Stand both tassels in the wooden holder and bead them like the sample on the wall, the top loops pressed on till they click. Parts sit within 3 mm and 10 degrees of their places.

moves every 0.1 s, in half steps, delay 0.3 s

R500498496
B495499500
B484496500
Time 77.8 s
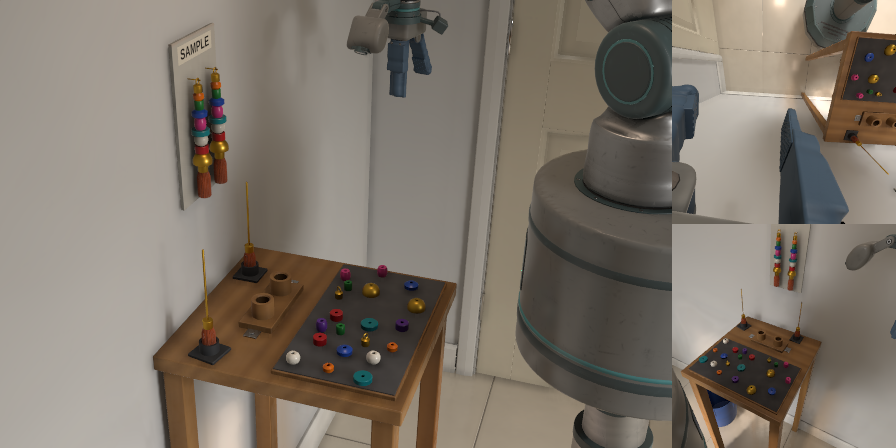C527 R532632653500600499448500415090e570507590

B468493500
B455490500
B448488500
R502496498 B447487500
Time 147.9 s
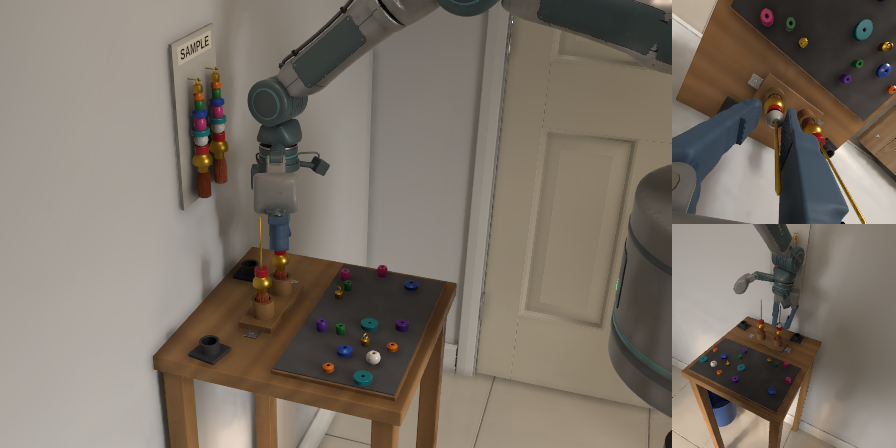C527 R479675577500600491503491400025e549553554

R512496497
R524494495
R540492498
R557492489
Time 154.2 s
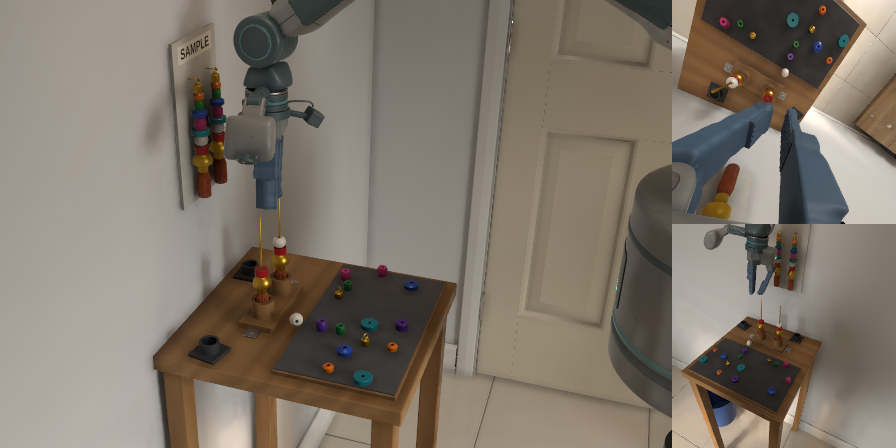C527 R476645555500600490489490401016e554529540

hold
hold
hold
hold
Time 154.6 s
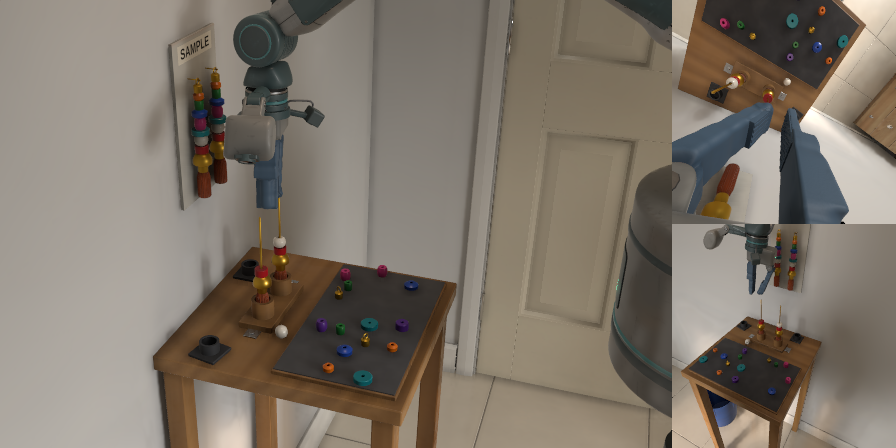C527 R476645555500600490489490401016e554529540

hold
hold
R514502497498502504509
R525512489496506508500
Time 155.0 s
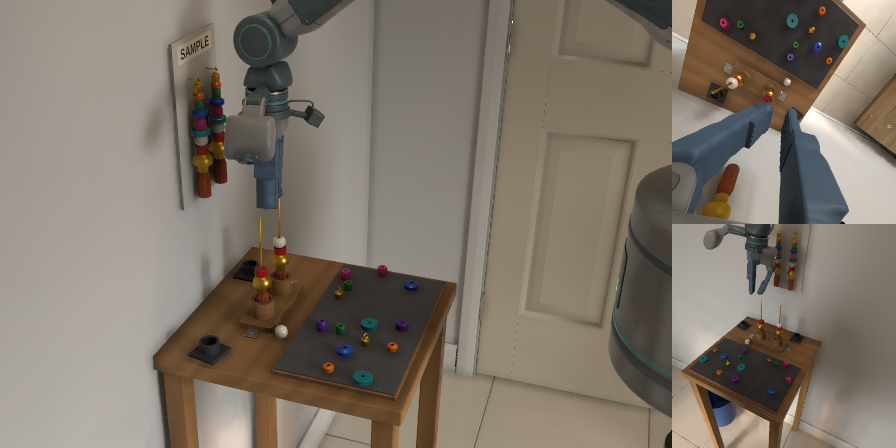C527 R476645555500600490489490401016e554529540

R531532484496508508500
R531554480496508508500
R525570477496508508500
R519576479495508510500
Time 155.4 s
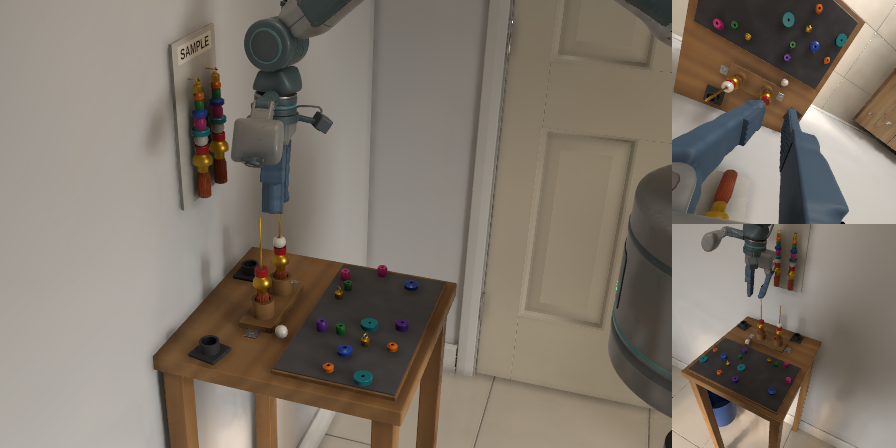C527 R480648553496599488486488402025e556526540

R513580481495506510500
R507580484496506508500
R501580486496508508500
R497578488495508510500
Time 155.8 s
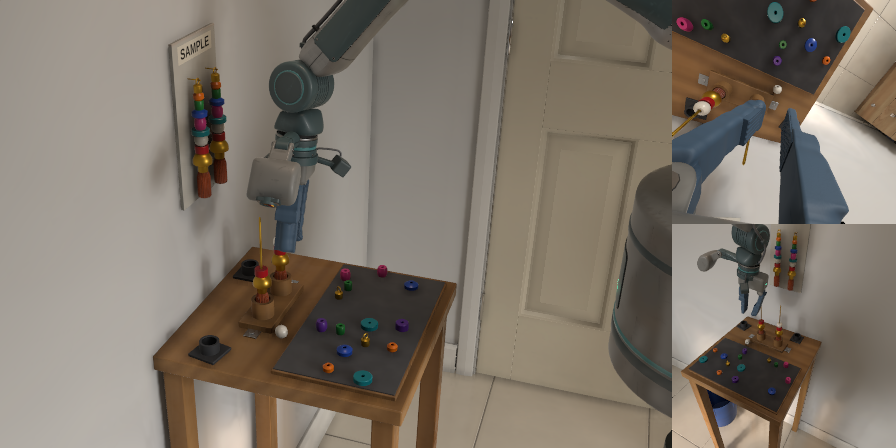C527 R483663549490598486482484403025e554529540

R494572492495506510500
R492564496497506510500
R492548498497508510500
R494534500496508508500
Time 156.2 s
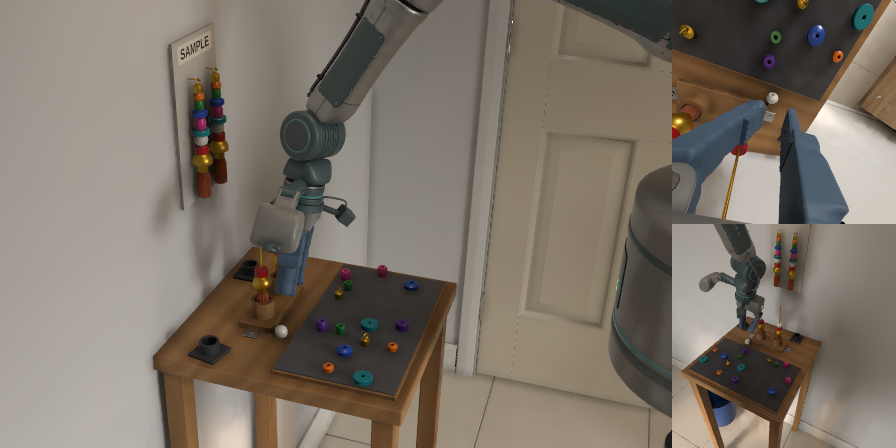C527 R483682546483597483478480405025e548542541

R496518502
R498510502
R498504500500500502500
hold
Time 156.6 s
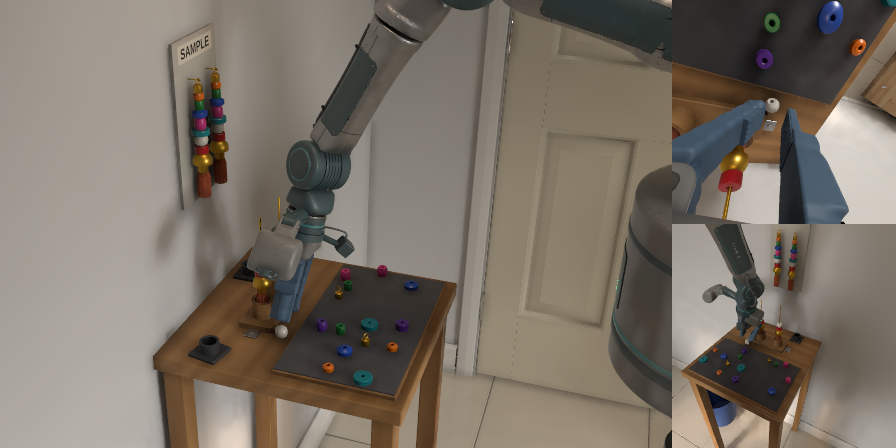C527 R481691545477596482474476406025e546549543

hold
hold
hold
R504508500
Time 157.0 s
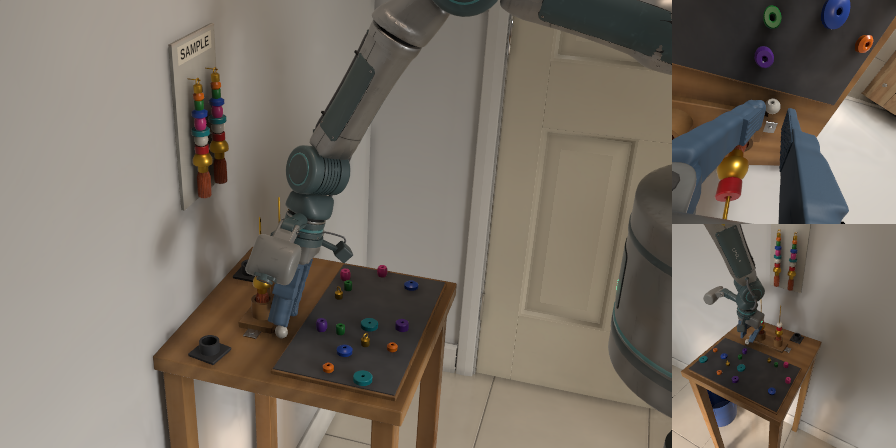C527 R480692545477596482474476406025e546550543

R504518498
R504524498
R504522500
R504518500
R504514500
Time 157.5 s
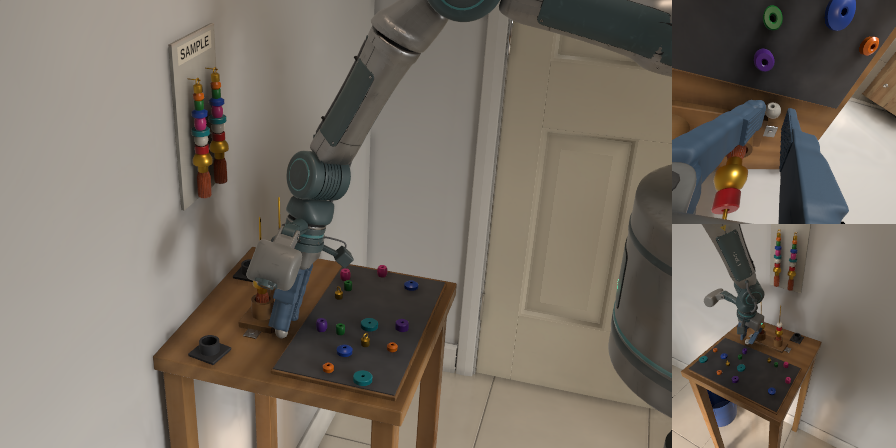C527 R481695545477596482474476406025e546552543

R502508500
hold
hold
R504498500500500500491
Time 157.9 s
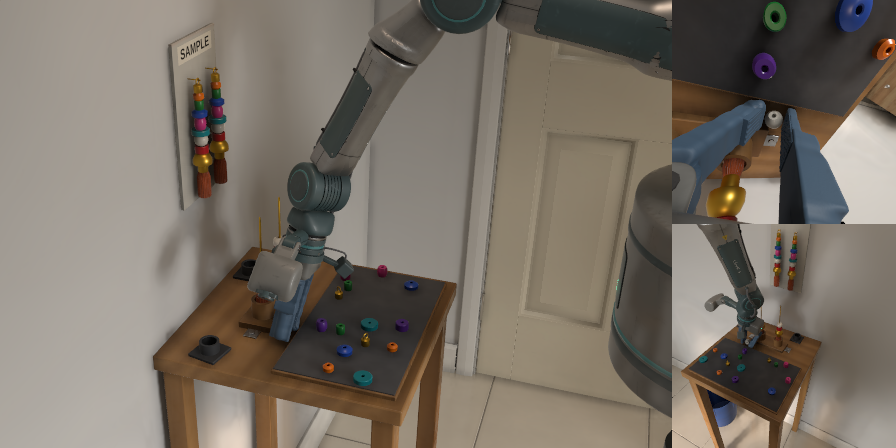C527 R481699545477596482474476406025e544556543

hold
hold
hold
hold
R502490500
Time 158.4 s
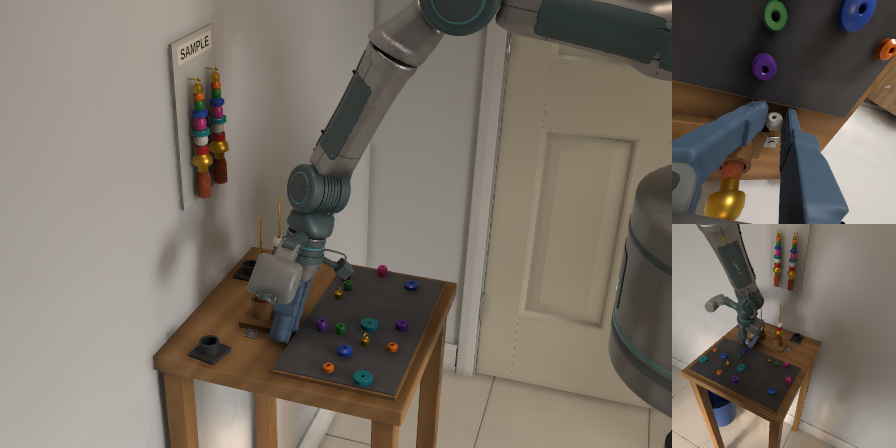C527 R481700545477596482474476406020e544556543

R502482500
R504476500
R504476500
R502480502
R502486500
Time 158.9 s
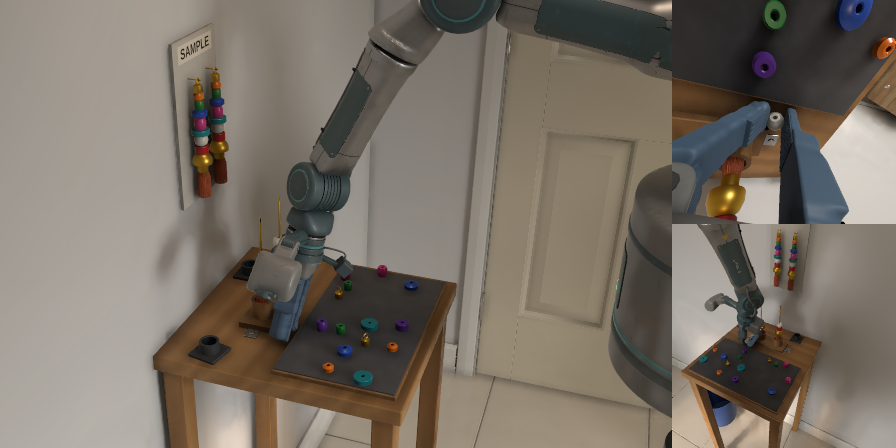C527 R481698545477596482474476406020e545554543

R502490500
hold
hold
hold
